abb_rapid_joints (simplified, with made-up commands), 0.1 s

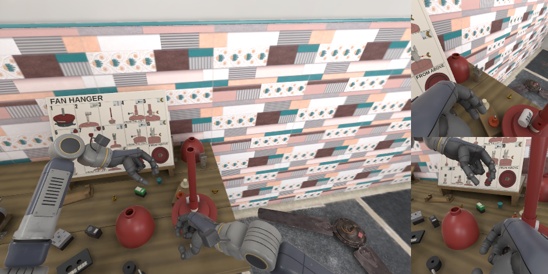R joints 53 35 -99 119 35 -51 57, 358 77 855, -19 67 -72, 94 33 5, 11, tips 17 27 106, 18 64 107, 6 43 74, -10 40 66, -21 39 59. L joints 44 50 -40 80 76 -89 6, 536 183 918, -26 -59 -76, -93 35 5, 35, tips 15 -22 124, 23 -72 126, 7 -71 125, -10 -40 66, -21 -39 60. Torso joints 500. Base. Head 0 36. Camera 120 1 1378, 81 0 -59, 0 -100 0
T_ROB_R: MoveAbsJ [52.7,35.2,-99.1,119.0,35.5,-51.2,57.1], v10, fine, tool0;
T_ROB_R: g_MoveTo 11.4;
T_ROB_R: Set_thumb [17.1,27.3,105.9];
T_ROB_R: Set_index [17.7,64.0,107.3];
T_ROB_R: Set_middle [6.2,43.4,74.2];
T_ROB_R: Set_ring [-10.0,39.7,65.5];
T_ROB_R: Set_little [-21.3,39.0,58.8];
T_ROB_L: MoveAbsJ [44.1,50.1,-39.6,80.1,76.2,-88.6,6.1], v10, fine, tool0;
T_ROB_L: g_MoveTo 34.9;
T_ROB_L: Set_thumb [15.3,-21.7,124.3];
T_ROB_L: Set_index [23.4,-71.7,125.8];
T_ROB_L: Set_middle [6.6,-71.4,125.3];
T_ROB_L: Set_ring [-9.7,-39.9,65.8];
T_ROB_L: Set_little [-21.1,-39.4,59.6];
Set_torso [500.5];
Set_base [0.0,0.0,0.0];
Set_head [0.1,35.9];

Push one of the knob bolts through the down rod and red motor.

T_ROB_R: MoveAbsJ [33.7,34.1,-88.3,115.4,29.0,-60.9,59.1], v800, fine, tool0;
T_ROB_R: g_MoveTo 9.7;
T_ROB_R: Set_thumb [17.1,27.3,106.9];
T_ROB_R: Set_index [17.7,65.0,107.3];
T_ROB_R: Set_middle [6.2,43.5,74.1];
T_ROB_R: Set_ring [-10.1,40.4,66.6];
T_ROB_R: Set_little [-21.3,39.0,59.8];
T_ROB_L: MoveAbsJ [46.8,49.0,-41.1,85.5,70.7,-87.0,7.5], v300, fine, tool0;
T_ROB_L: g_MoveTo 35.1;
T_ROB_L: Set_thumb [15.1,-21.8,124.3];
T_ROB_L: Set_index [23.4,-71.9,125.8];
T_ROB_L: Set_middle [6.6,-72.0,125.8];
T_ROB_L: Set_ring [-9.7,-39.8,65.7];
T_ROB_L: Set_little [-20.9,-39.5,59.6];
Set_torso [501.4];
Set_base [-0.2,-0.1,0.0];
